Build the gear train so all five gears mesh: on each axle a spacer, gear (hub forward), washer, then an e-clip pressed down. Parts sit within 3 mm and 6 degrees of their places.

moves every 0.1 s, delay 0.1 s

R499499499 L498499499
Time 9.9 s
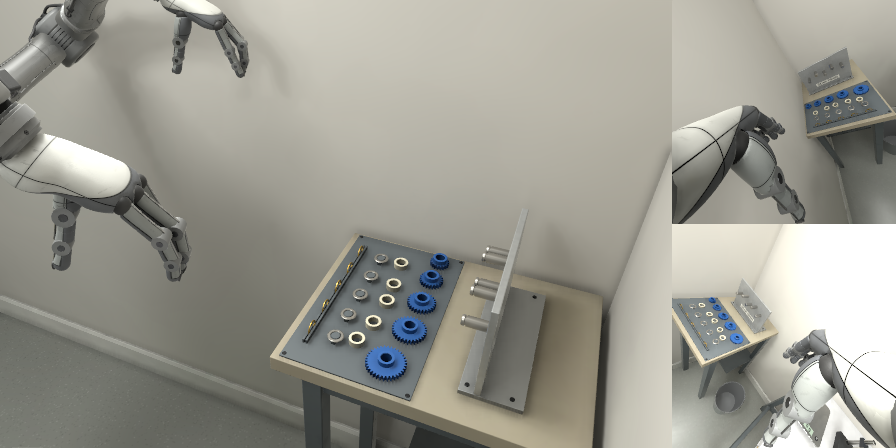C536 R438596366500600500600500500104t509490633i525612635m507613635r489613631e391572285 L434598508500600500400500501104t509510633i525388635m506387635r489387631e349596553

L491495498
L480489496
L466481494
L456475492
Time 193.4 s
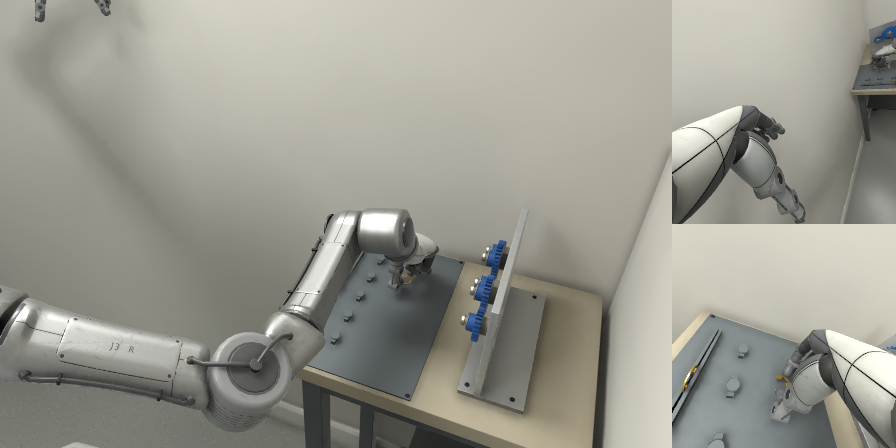C536 R529688462497600509569496572011t517532622i518569624m507548568r489546561e464648366 L363580540500600500413500450104t509510633i525388635m506387635r489387631e280589550

R504489499493500485500
R505488499493500485500
R507488498494500485500
R508488498494500485500
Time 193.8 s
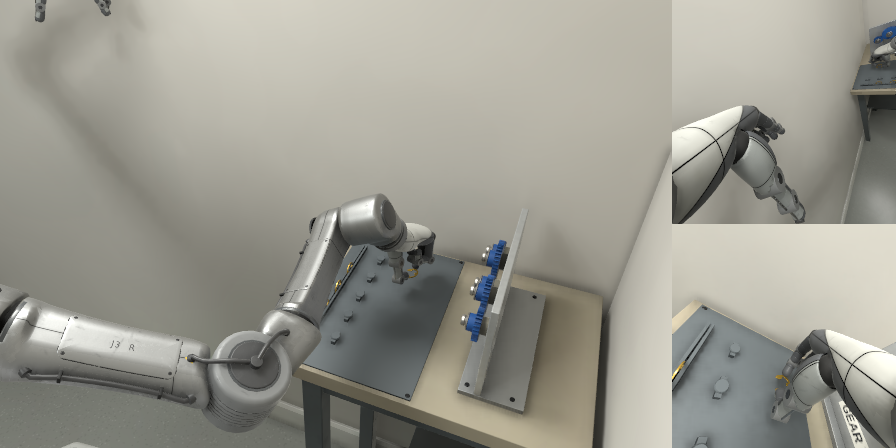C536 R532684462518598499568488573011t517532623i518569624m507548569r489546562e465648366 L363580540500600500413500450104t509510633i525388635m506387635r489387631e280589550

R508488498494499485500
R508487498493500485500
R509487498493500485500
R510487498494500485500
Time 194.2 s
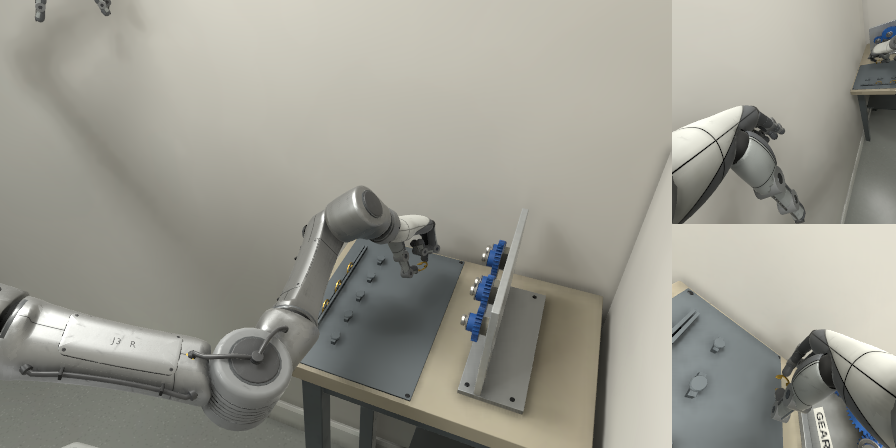C536 R536679461538592491564481574011t517532623i518569624m507548569r489546562e465647366 L363580540500600500413500450104t509510633i525388635m506387635r489387631e280589550

R511488497494500485500
R511488497494500485500
R511488497494500485500
R512488497494500486500
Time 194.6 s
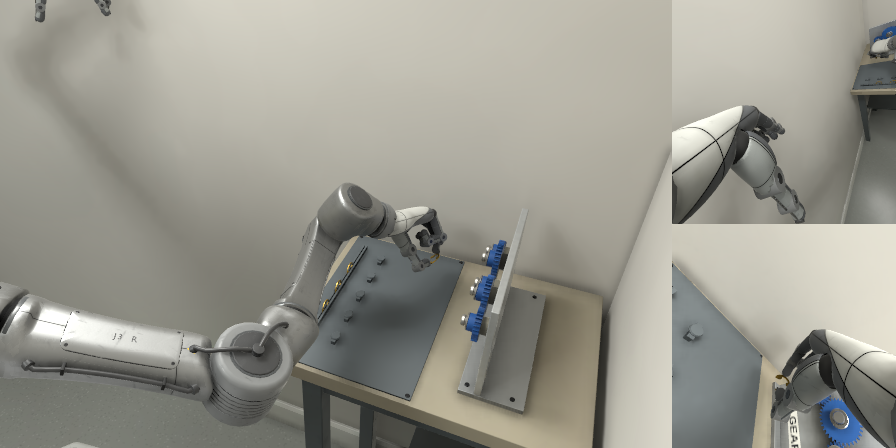C536 R541673460556581483560475576011t517532623i518569624m507548569r489546562e465647368 L363580540500600500413500450104t509510633i525388635m506387635r489387631e280589550

R512488496493500486500
R512489496493500485500
R512489496494500485500
R512490496494499485500t500505498e501498504
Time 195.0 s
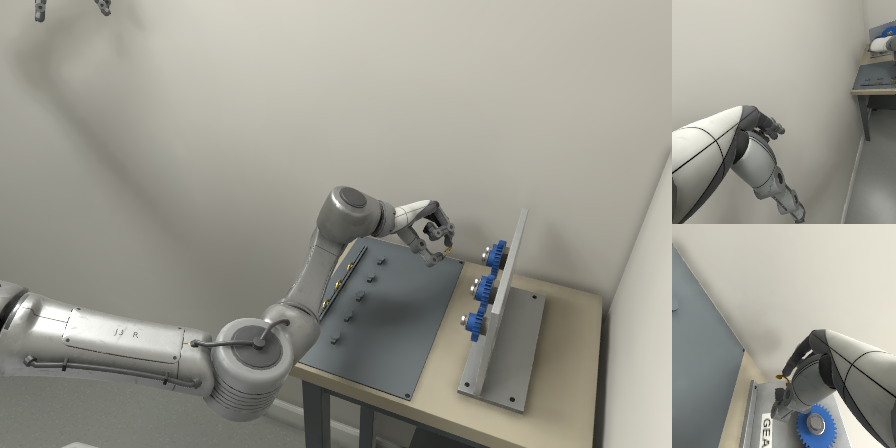C536 R547668459571566476554471579011t517532623i518569624m507548569r489546562e465647369 L363580540500600500413500450104t509510633i525388635m506387635r489387631e280589550

R512490496494499485500t500505498e501498504
R512491496494500485500t500505498e500499505
R512493496494500485500t500505498
R511494496493500485500
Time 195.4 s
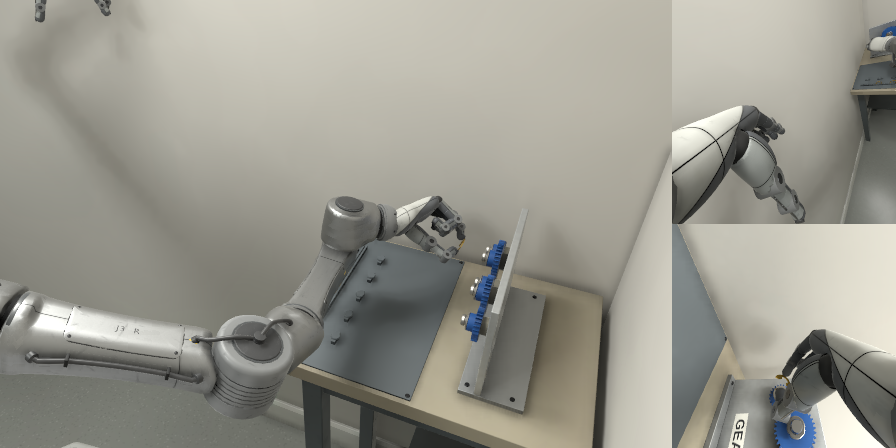C536 R553664458583548471547467582011t517532622i518569624m507548569r489546562e465646370 L363580540500600500413500450104t509510633i525388635m506387635r489387631e280589550

R511494496493500485500
R510494496494500485500
R510496496495499486500
R509497495495499488500
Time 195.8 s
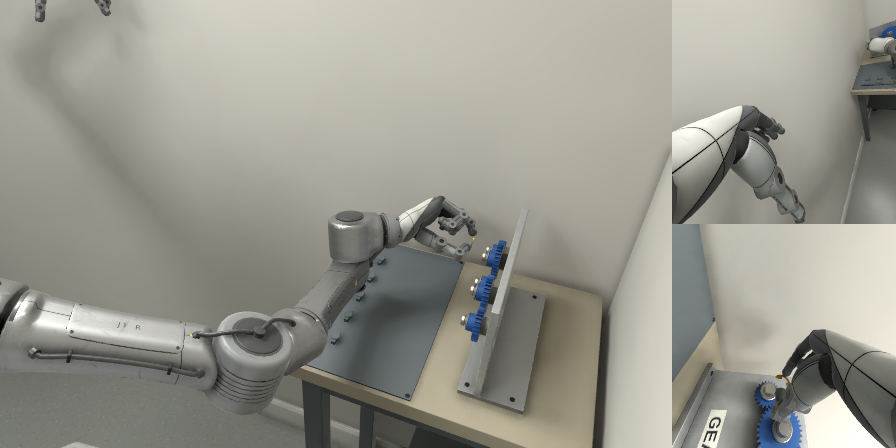C536 R558661457591526467541466585011t517532622i518569624m507548569r489546562e465647372 L363580540500600500413500450104t509510633i525388635m506387635r489387631e280589550

R508498496496500492500
R505498496498500495500
R502498498499500497500
hold
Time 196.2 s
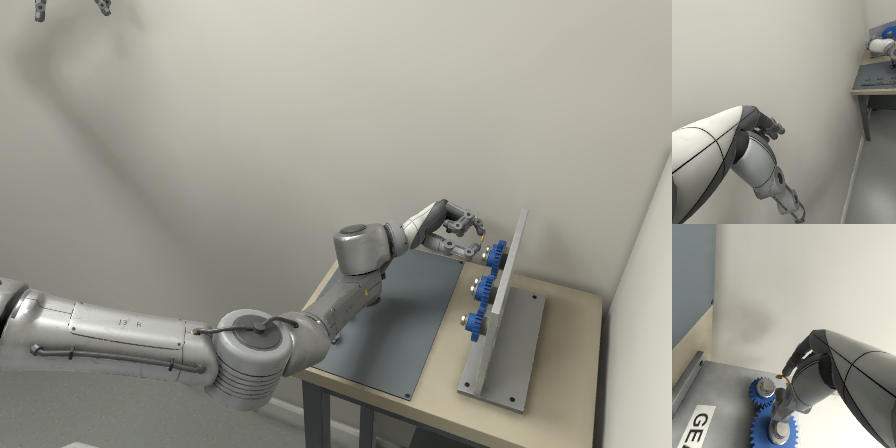C536 R561660456593513467536466587011t517532622i518569624m507548569r489546562e464647374 L363580540500600500413500450104t509510633i525388635m506387635r489387631e280589550

hold
R499499498
R500499498
R504500496501500501500
R507500494502499501500
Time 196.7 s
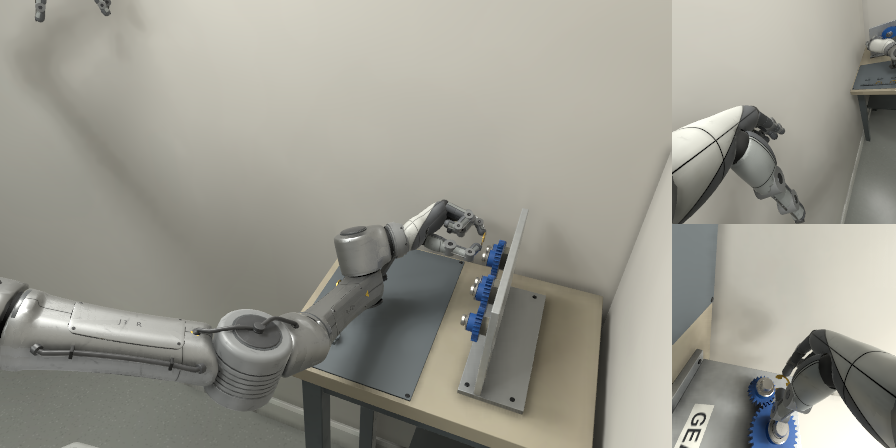C536 R562659456594512467535466587011t517532622i518569624m507548569r489546562e464647374 L363580540500600500413500450104t509510633i525388635m506387635r489387631e280589550

R508500494
R506500495
R503500497
R501501498
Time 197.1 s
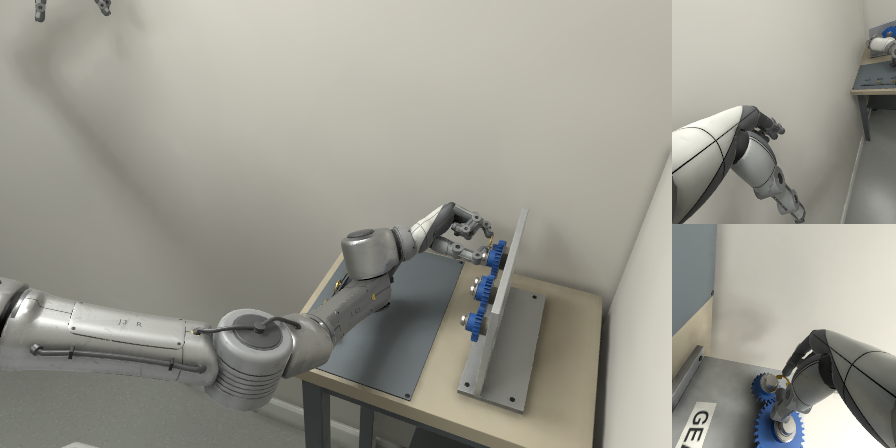C536 R565660454594513467535465587011t517532622i518569624m507548569r489546562e465646374 L363580540500600500413500450104t509510633i525388635m506387635r489387631e280589550

R500504498
R499506498
R499507498
R499506498t500504499
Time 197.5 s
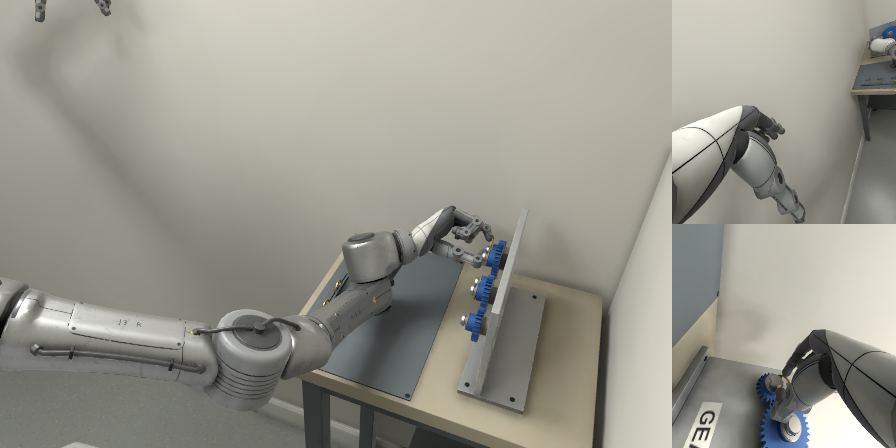C536 R565662454594513468535465587011t517532622i518570624m507548569r489546562e464647374 L363580540500600500413500450104t509510633i525388635m506387635r489387631e280589550

R499504498
R499502499
R499501499
hold
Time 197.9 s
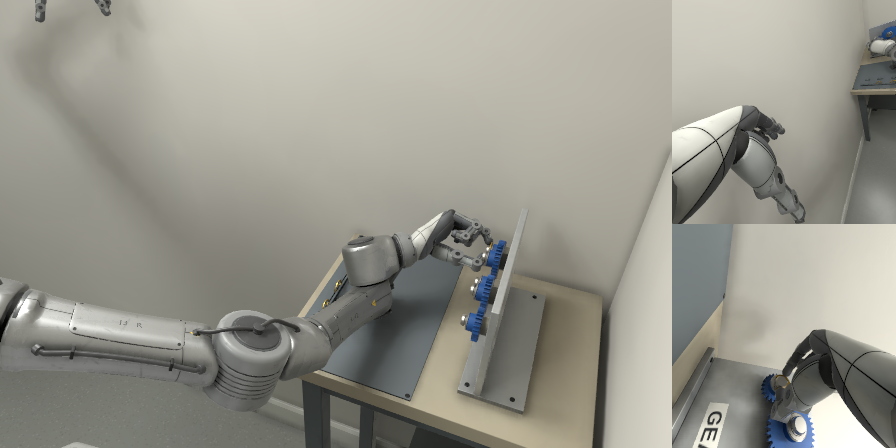C536 R565664454594513467535465587011t517532622i518570624m507548569r489546562e464648375 L363580540500600500413500450104t509510633i525388635m506387635r489387631e280589550

hold
hold
Rt500502500i500497499
R500500498t500501500i500500501
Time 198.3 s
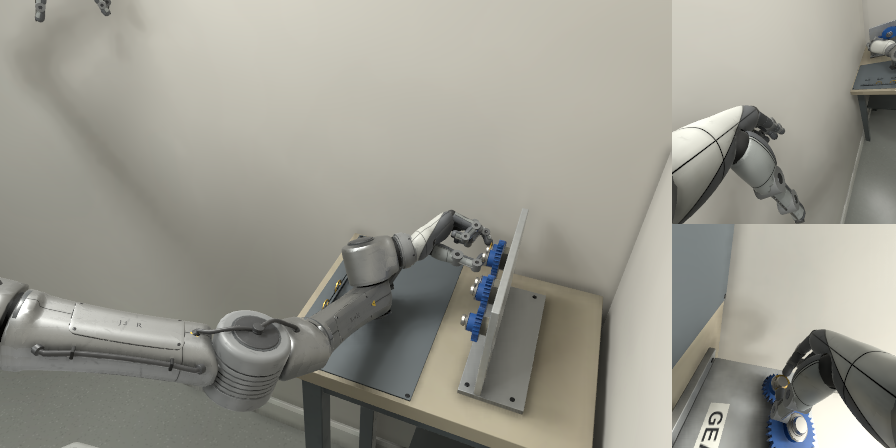C536 R565664454594513467535465587011t517532622i518570624m507548569r489546562e464648375 L363580540500600500413500450104t509510633i525388635m506387635r489387631e280589550

Rt500499500i500501500
R499500498
Rt500498500i500502500
R498499499t500498500i500502500
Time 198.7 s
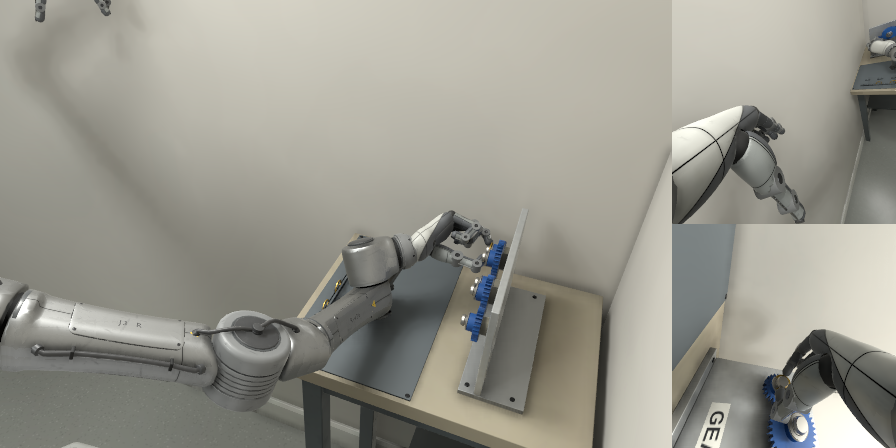C536 R565664454594513468535465587012t517531622i518571624m507548569r489546562e464648375 L363580540500600500413500450104t509510633i525388635m506387635r489387631e280589550

R494499501t499495500i499505500m500499502r500499502
R489499503500500501500t499495500m500499506r500498505
R483500503500500503500m500500507r500499506
R478501503499500505500m500500506r500499506e500500493
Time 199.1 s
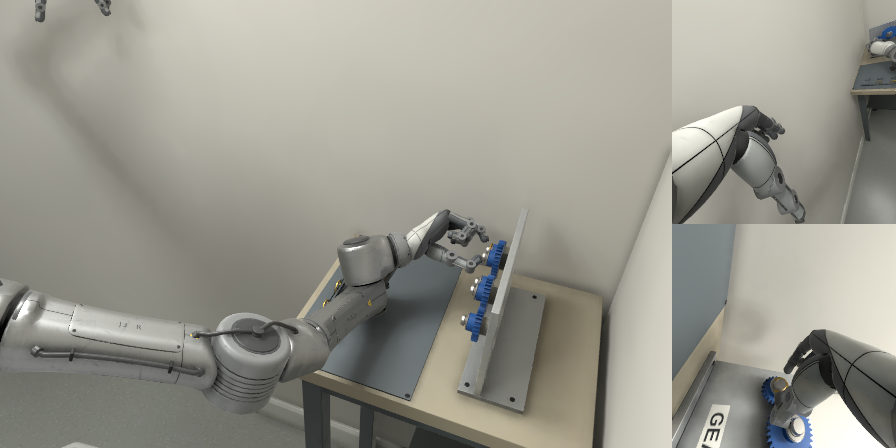C536 R562665455594514468535465587019t516526622i517576624m507547574r489544565e463649374 L363580540500600500413500450104t509510633i525388635m506387635r489387631e280589550

R470502502498499507500m500500505
R462504502497498510500r500500503
R454507501497498511500
R449509501497499511500r500500501e498507487
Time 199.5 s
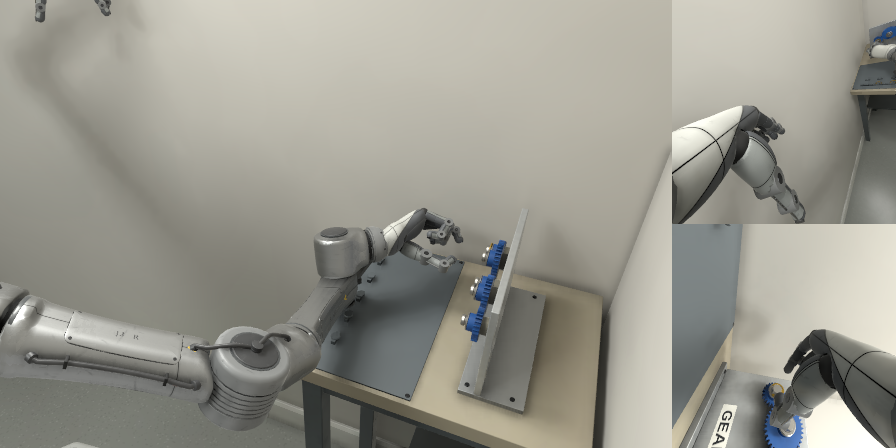C536 R549667457592524469537472589020t516526622i517576624m507547580r489544571e464650369 L363580540500600500413500450104t509510633i525388635m506387635r489387631e280590551

R445511501497499511500e497507490
R442513501497499512500e496509493
R442514500497499512500e495511496
R442515500497499512500e494513499
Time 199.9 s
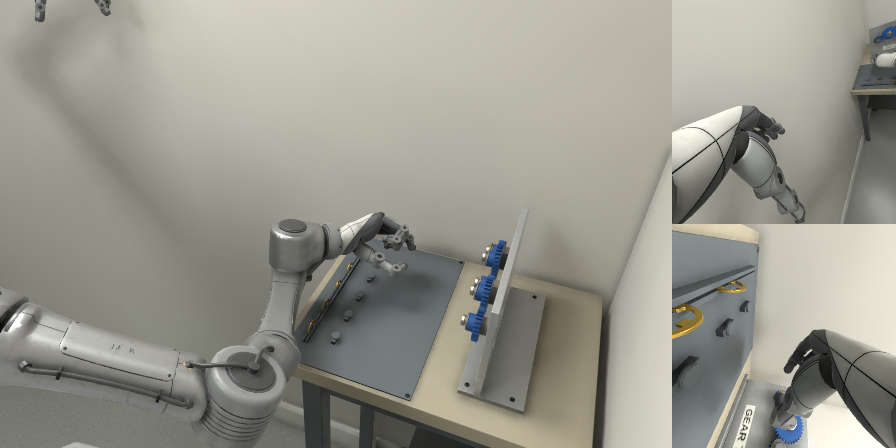C536 R526672457588537470538482591020t516525622i517576624m507547580r489544571e462653363 L363580540500600500413500450104t509510633i525388635m506387635r489387631e280589550

R446514500497499511500e494512502
R450515499497499511500e494512504
R456515499497499512500
R463514500497499512500
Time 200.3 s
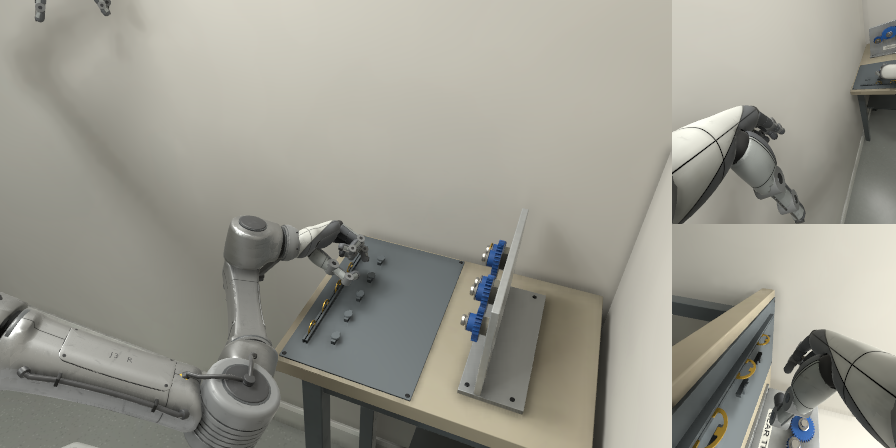C536 R505679458582548471538492592020t516525622i517576624m507547580r489544571e460658362 L363580540500600500413500450104t509510633i525388635m506387635r489387631e280589550

R474513500497499510500
R483512499498499507500
R492507499499500504500
hold
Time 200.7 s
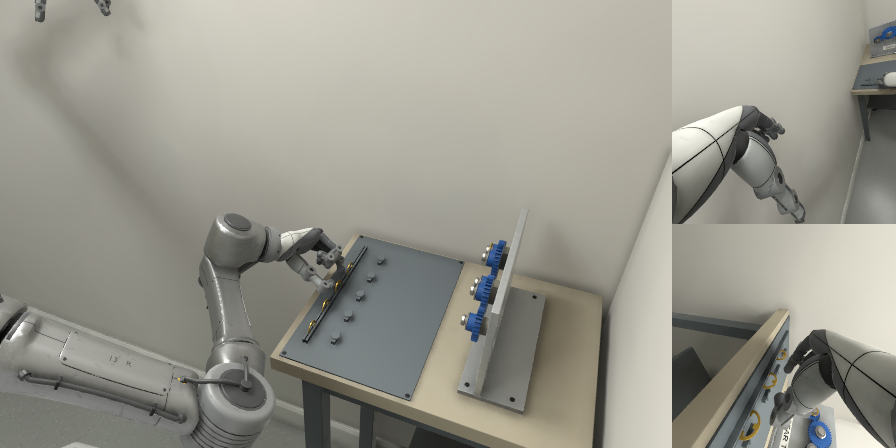C536 R495685458576557470537500593020t516525622i517576624m507547580r489544571e458661363 L363580540500600500413500450104t509510633i525388635m506387635r489387631e280589550

hold
hold
hold
R500504498t500501500i500498499
R501508498t500502500i500497499
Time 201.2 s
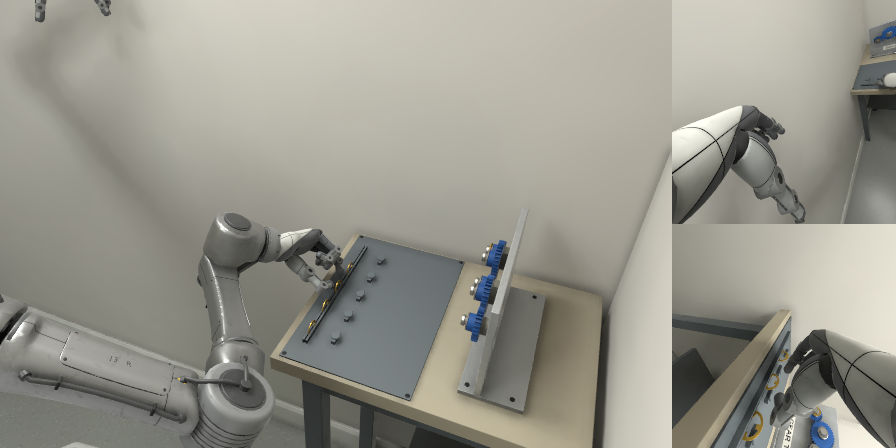C536 R494685458576558470537500593020t516525622i517576624m507547580r489544571e458662364 L363580540500600500413500450104t509510633i525388635m506387635r489387631e280589550

R501510498t500505499i501494498m500500498r500500498
R501507498t500501500i500499500m500500501r500499500
R500504498i500502501r500500501
Rr500500501
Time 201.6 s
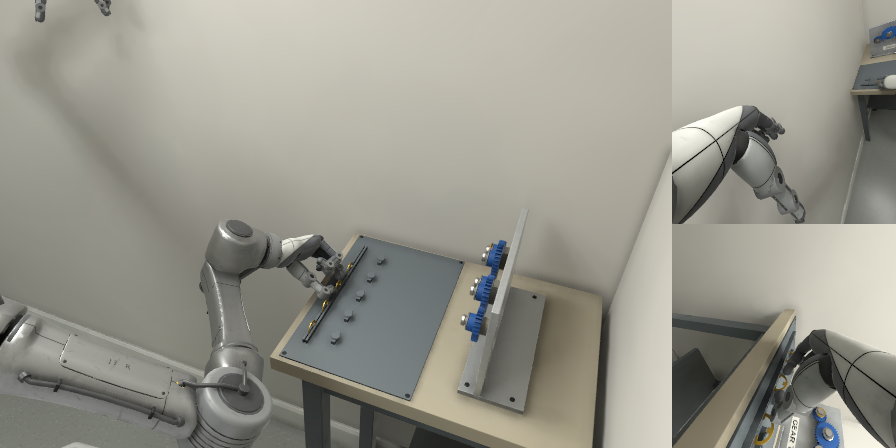C536 R495689458576558470537500593016t516528622i518572623m507547580r489543571e457663363 L363580540500600500413500450104t509510633i525388635m506387635r489387631e280589550

Ri500501500
hold
Rt500501500i500498500
R500500500t501505500i501495500
hold
Rt501505500i501495500
